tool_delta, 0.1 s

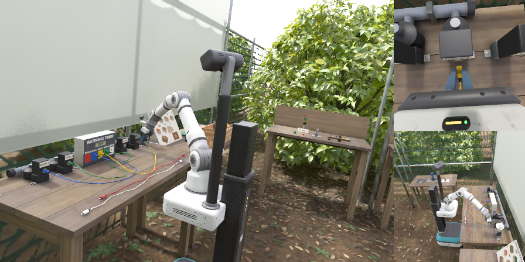R -341 551 2053, -40 90 18, 39 -1 92, 12. Base. Camera 620, 2 21 98, 99 -11 0

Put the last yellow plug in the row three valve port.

R506500503500500500488 B500500500
